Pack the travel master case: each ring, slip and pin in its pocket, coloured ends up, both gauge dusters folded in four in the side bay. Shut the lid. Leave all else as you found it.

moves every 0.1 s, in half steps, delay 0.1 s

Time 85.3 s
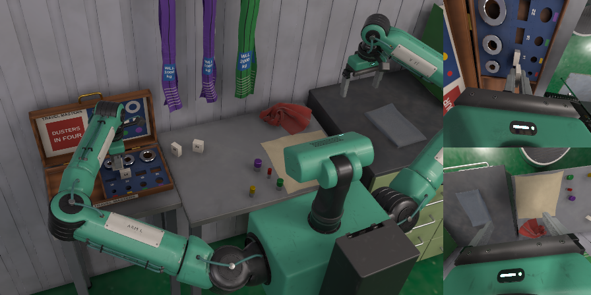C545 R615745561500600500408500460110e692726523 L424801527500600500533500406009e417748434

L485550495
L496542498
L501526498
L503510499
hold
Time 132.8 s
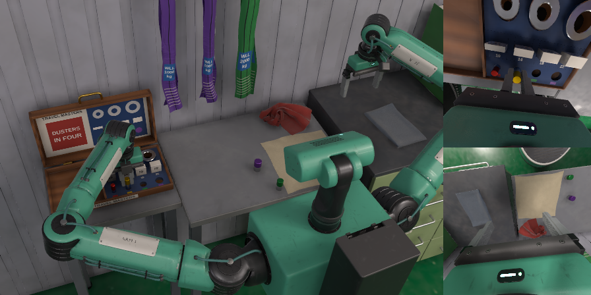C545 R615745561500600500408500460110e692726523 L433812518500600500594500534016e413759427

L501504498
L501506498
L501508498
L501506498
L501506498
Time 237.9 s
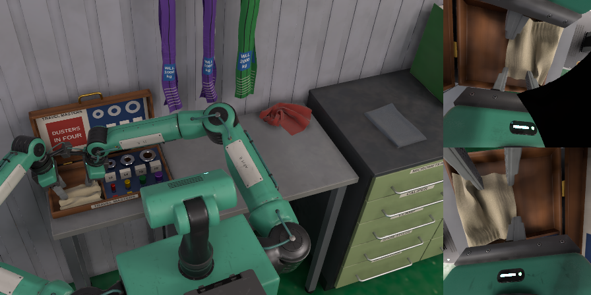C545 R400817523469595507466482592000e508745518 L384814509527596507534498406038e342772417

L502512496498500499500
L502506496498500499500
L503502499
hold
hold
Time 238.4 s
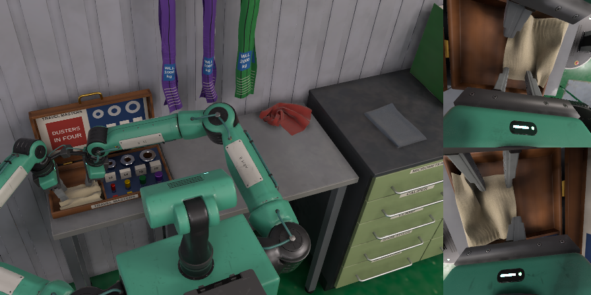C545 R400817523469595506466482592000e508745518 L384817509528596505534495406036e342773417

hold
L503500499
L503502499
L503504499
L503504499
L503504499
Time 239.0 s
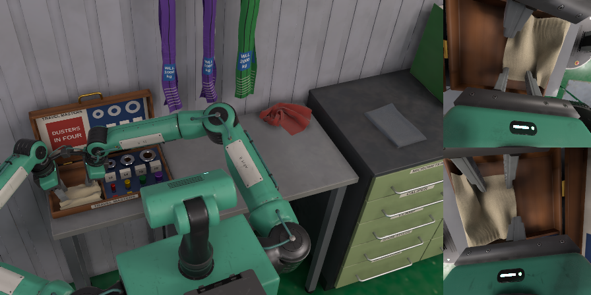C545 R400817523468595507466482592000e508745518 L384818509527596505534495406036e342774417

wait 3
L503502499498500499490
L503502499498500499490
L503502499498500499490
L503500499500500500490
L503502499500500500490
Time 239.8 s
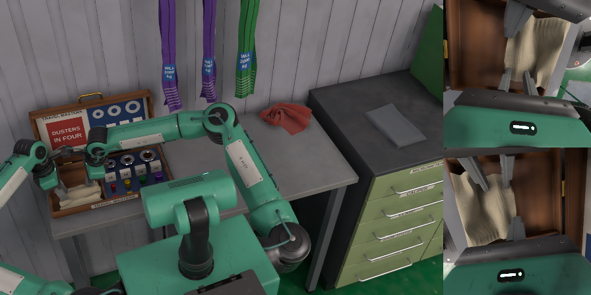C545 R400817523468595506466482592000e508745518 L384818509528596505534495406025e342774418

L503500499500500500492
L503500497497500501492
L503502497497500501494
L503500499500500500500
hold
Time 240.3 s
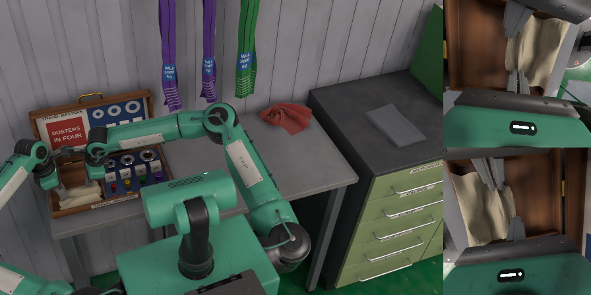C545 R400817523468595506466482592000e508745518 L384818509527596505534495406002e342774418

L501502498
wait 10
L503500499
hold
hold
L503502499
hold
hold
L501500498
hold
L503502499
hold
hold
hold
L503500499
hold
hold
L503502499
hold
hold
L503500499
hold
hold
L503502499
hold
hold
L503500499
hold
hold
L503502499
hold
hold
L503500499
hold
hold
L503502499
hold
hold
R502500496
R502494496
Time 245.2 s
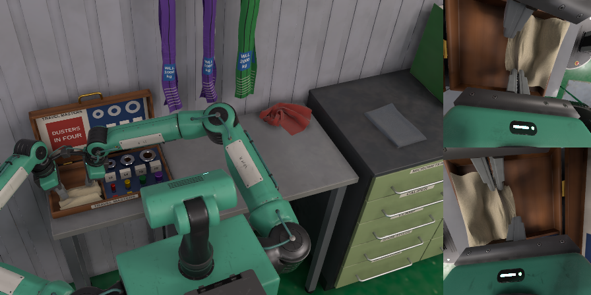C545 R400817523468595507466482592000e508745518 L384818509527596505534495406002e342774418

R501484498
R503472499499500502508
R503470497497500501500
R505474494495500497514
R504486491491500496500
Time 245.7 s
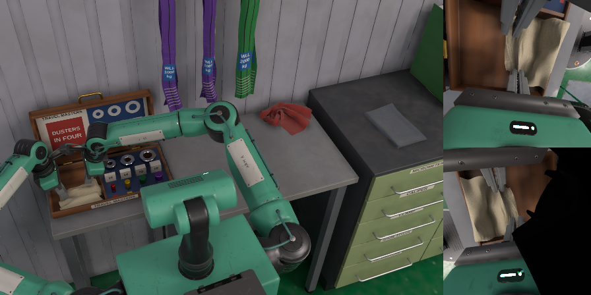C545 R400812522469595505466484593014e509744518 L384818509528596505534495406002e342774418

R506494487488500497508
R506500487488500497500
R508500488488500497509
R506502487486500496500
R506500487487500494507
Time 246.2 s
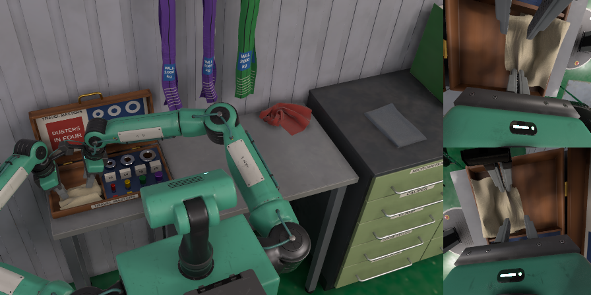C545 R401812519472596495466495594031e509746518 L384818509528596505534495406002e342774418

R506500487489500495500
R505498489490500498500
R506498492492500498500
hold
R503500497
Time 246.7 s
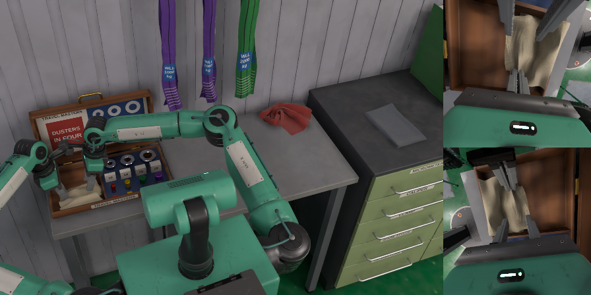C545 R402812516475596486466505594038e508748519 L384818509528596505534495406002e342774418

R501500498500500500503
hold
R503498499
hold
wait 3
R504500500497500501500
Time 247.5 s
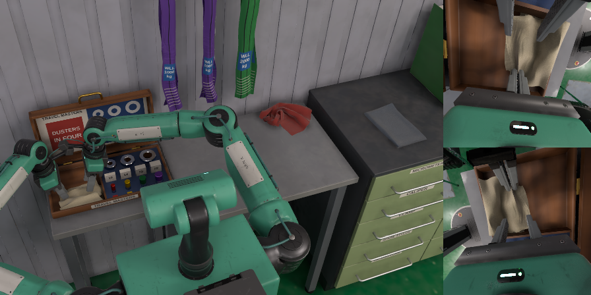C545 R402812516476596486466505594041e508749519 L384818509528596505534495406002e342774418

R507504499495500502500
R509508500492502503497
R509510500492502503500
R509510500492500503500
R509510500492500503500
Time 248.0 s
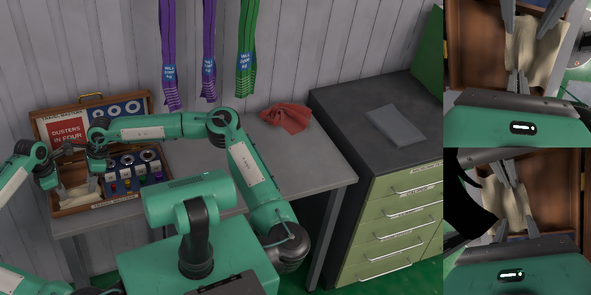C545 R403814516474595481466510594038e510751520 L384818509528596505534495406002e342774418

R509508500492500503500
R506506501
R504504500497500501500
hold
hold
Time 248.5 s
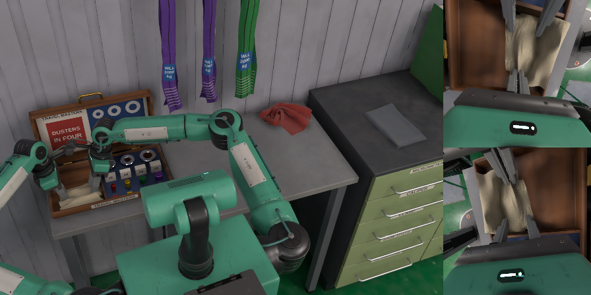C545 R405816517472593476466514593038e512755522 L384818509528596505534495406002e342774417

hold
R503500499
R503504499
R501508498
R501510498
hold
R503506499
